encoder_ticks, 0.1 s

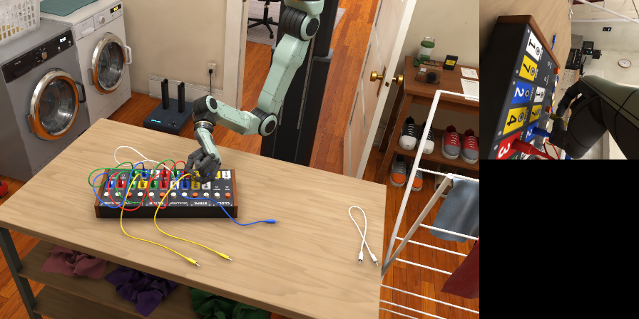R joints 31 16 110 43 -79 -105, 678 -189 98, 74 -33 -58, 41 91 0, 0, tips 24 43 129, 27 67 131, 8 55 75, -13 52 66. Torso joints 600. Base. Camera 1662 220 993, -77 -20 -60, -30 95 6
2396,2236,3298,2540,1151,851,0,24,43,129,27,67,131,8,55,75,-13,52,66,600,0,0,2048

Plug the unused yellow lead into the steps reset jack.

2403,2170,3312,2594,1277,737,0,26,57,122,28,52,121,8,54,76,-13,51,67,600,0,0,2048
